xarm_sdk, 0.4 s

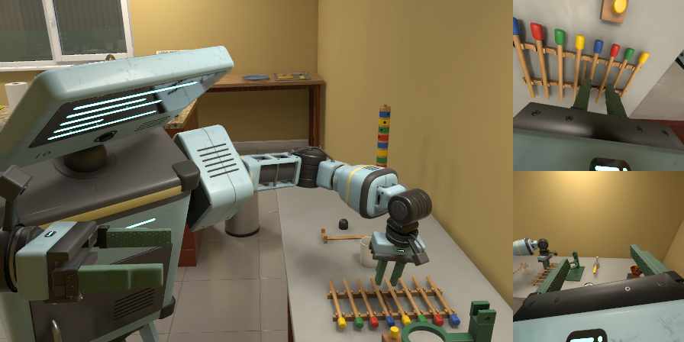R 453 -39 487, 51 85 -7, 85 -49 19, 110. L 295 590 105, -20 -3 -98, -58 -80 14, 27. Base. Camera 858 -205 732, -75 56 -34, 61 79 -3
right.set_servo_cartesian([452.8, -39.4, 486.9, 109.8, -78.1, 129.5])
right.set_gripper_position(850)
left.set_servo_cartesian([295.3, 589.7, 104.6, 171.8, 8.2, -37.1])
left.set_gripper_position(206)
base.move(0.0, 0.0, 0.0)

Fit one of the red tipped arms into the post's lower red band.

right.set_servo_cartesian([453.1, -39.3, 486.7, 109.7, -78.1, 129.6])
left.set_servo_cartesian([266.8, 587.8, 78.4, 175.5, 24.5, -37.9])
base.move(0.0, 0.1, 0.0)
